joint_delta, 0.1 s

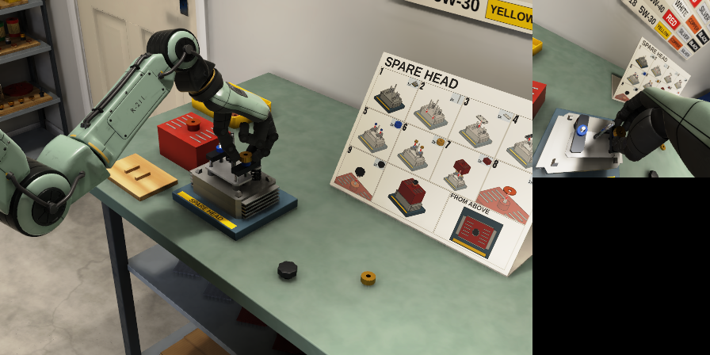R joints 0 23 93 -21 -85 31, 711 -52 139, 0 0 -100, 82 -58 0, 18, tips 19 40 147, 32 74 149, 8 79 150, -14 51 68. Torso joints 752. Base. Camera -168 -759 785, 68 51 -53, 59 -80 0

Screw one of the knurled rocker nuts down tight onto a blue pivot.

R501500501500498499501t500499500i499501500m500501500r500499500 B500500500
